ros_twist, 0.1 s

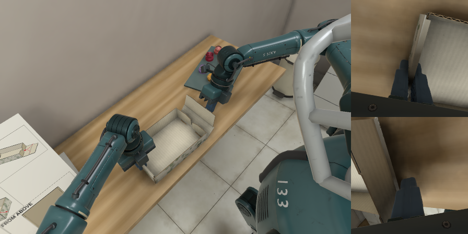R 424 -138 862, 3 42 -91, -4 -91 -42, 0. L 460 137 846, 1 0 -100, -6 -100 -1, 6. Base. Camera 142 222 1477, 47 -37 -80, -70 -70 -9

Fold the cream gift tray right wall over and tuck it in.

right_twist: {linear: {x: 0.021, y: 0.111, z: 0.034}, angular: {x: 0.00, y: 0.00, z: 0.00}}
right_gripper: {position: 0.000}
left_twist: {linear: {x: 0.000, y: 0.000, z: 0.000}, angular: {x: 0.00, y: 0.00, z: 0.00}}
left_gripper: {position: 0.000}
cmd_vel: {linear: {x: 0.000, y: 0.000}, angular: {z: 0.00}}
